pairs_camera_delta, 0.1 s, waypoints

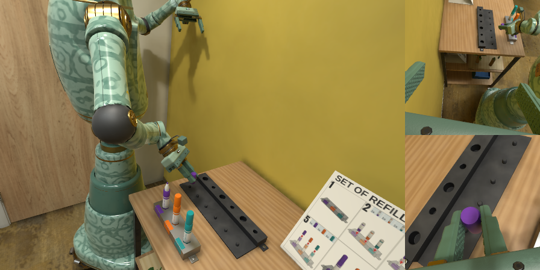R -34 152 824, 63 77 14, -31 41 -86, 20. L -56 -526 1136, 25 92 -30, -91 12 -40, 110. Base. Camera 636, 12 -88 -46

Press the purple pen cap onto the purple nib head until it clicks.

R: position x=-25 y=-22 z=-36 rotation rx=+0.2 ry=-0.9 rz=-0.6 grip=-20 | L: position x=+0 y=+1 z=+0 rotation rx=+0.1 ry=-0.5 rz=-0.3 | base forward=+0 left=+0 turn_left=+0.0
